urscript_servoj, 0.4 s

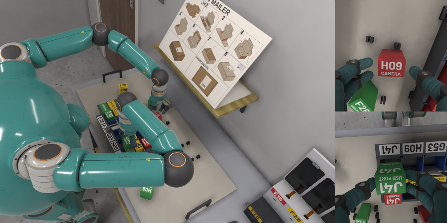R joints 93 56 -76 133 90 -83 7, 310 -104 141, 0 1 -100, 1 100 1, 40, tips 0 -29 145, 12 27 147, -12 27 146. L joints 104 30 -95 76 -79 72 -105, 508 9 86, 0 0 -100, -99 -17 0, 57, tips 0 38 146, 12 -36 147, -12 -36 146. Torso joints 473. Base. Camera 92 -623 990, 40 52 -76, 85 -51 10
servoj([1.6234, 0.9812, -1.3273, 2.3217, 1.5775, -1.4558, 0.1218]) # right
rq_move(175) # right
set_thumb([0.000, -0.029, 0.145]) # right
set_index([0.012, 0.027, 0.147]) # right
set_middle([-0.012, 0.027, 0.146]) # right
servoj([1.8073, 0.5168, -1.6537, 1.3224, -1.3817, 1.2491, -1.8347]) # left
rq_move(140) # left
set_thumb([0.000, 0.038, 0.146]) # left
set_index([0.012, -0.036, 0.147]) # left
set_middle([-0.012, -0.036, 0.146]) # left
set_torso([0.473])
set_base([0.000, 0.000, 0.0000])

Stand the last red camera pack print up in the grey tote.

servoj([1.5669, 0.9560, -1.3730, 2.3054, 1.4870, -1.4291, 0.1302]) # right
rq_move(205) # right
set_thumb([0.000, -0.016, 0.142]) # right
set_index([0.012, 0.018, 0.144]) # right
set_middle([-0.012, 0.018, 0.144]) # right
servoj([1.7953, 0.5110, -1.6588, 1.3172, -1.3901, 1.2387, -1.8346]) # left
rq_move(167) # left
set_thumb([0.000, 0.030, 0.146]) # left
set_index([0.012, -0.029, 0.147]) # left
set_middle([-0.012, -0.029, 0.146]) # left
